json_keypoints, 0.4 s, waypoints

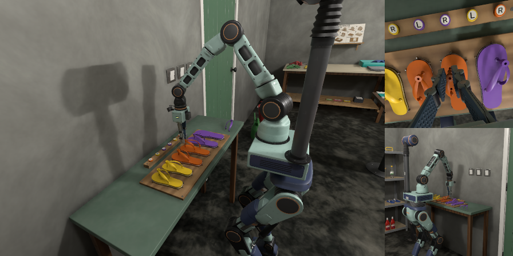R 484 45 76, 0 0 -100, 10 -99 0, 14. Base. Camera -40 858 612, 44 -78 -44, -88 -47 -6
{"arm": {"points": [484.8, 45.1, 196.0, 482.5, 62.4, 76.1, 486.0, 28.3, 76.0]}, "base": [0.0, 0.0, 0.000]}

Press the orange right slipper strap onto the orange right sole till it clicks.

{"arm": {"points": [484.2, 43.8, 188.4, 483.0, 54.7, 68.5, 485.1, 34.3, 68.4]}, "base": [0.0, 0.1, 0.000]}
